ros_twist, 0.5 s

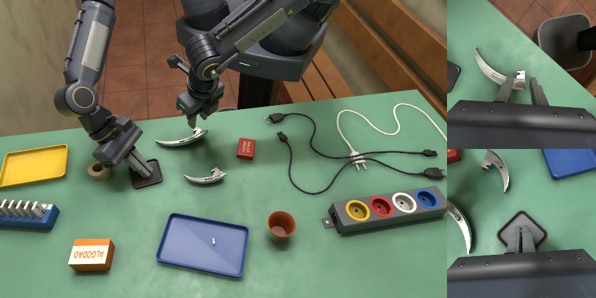R 638 20 819, -7 57 -82, 99 12 0, 3. L 462 63 865, -12 -20 -97, -96 29 5, 31. Camera 935 382 1436, -57 -29 -77, -48 88 2

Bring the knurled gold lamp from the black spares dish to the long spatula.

right_twist: {linear: {x: -0.015, y: -0.003, z: 0.073}, angular: {x: -0.01, y: -0.05, z: 0.05}}
right_gripper: {position: 0.000}
left_twist: {linear: {x: -0.008, y: -0.015, z: -0.080}, angular: {x: 0.00, y: 0.00, z: 0.00}}
left_gripper: {position: 0.031}
